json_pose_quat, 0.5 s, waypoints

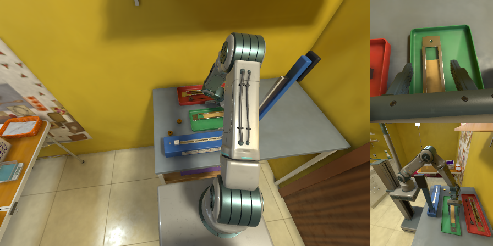R 569 -221 75, 0 -71 -71, -100 0 1, 62. Base. Head -8 54. Camera -4 140 760, 58 -8 -81, -14 -99 0
{"arm": {"position": [0.569, -0.221, 0.075], "rotation": [0.272, 0.656, -0.651, 0.268], "gripper": 0.062}, "base": [0.000, 0.000, 0.000], "head": [-0.141, 0.943]}

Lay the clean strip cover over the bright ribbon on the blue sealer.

{"arm": {"position": [0.569, -0.242, 0.024], "rotation": [0.273, 0.654, -0.653, 0.267]}}
